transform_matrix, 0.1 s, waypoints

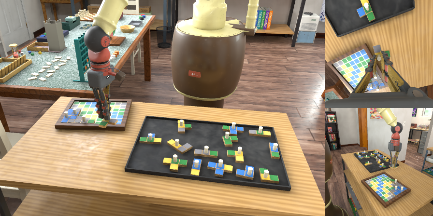R 700 -169 108, 0 0 -100, 100 0 0, 11. Camera 1436 408 668, -78 -37 -51, -43 90 0
matrix: -0.004 1.000 0.001 0.700 1.000 0.004 0.002 -0.169 0.002 0.001 -1.000 0.108; gripper: 0.011

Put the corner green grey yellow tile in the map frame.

matrix: 0.162 0.987 0.000 0.691 0.987 -0.162 0.002 -0.188 0.002 0.000 -1.000 0.108; gripper: 0.000
